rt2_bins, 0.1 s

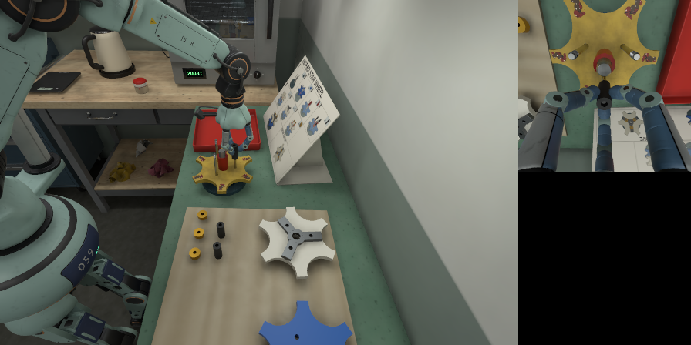R 477 270 135, 0 0 -100, 45 89 0, 15, tips 0 -16 146, 13 8 146, -13 7 146. Base. Camera 539 -347 631, 2 72 -70, 100 0 3

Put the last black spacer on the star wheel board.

0 128 128 141 128 128 128 254 128 128 128 128 128 128 128 128 128 128 128 128
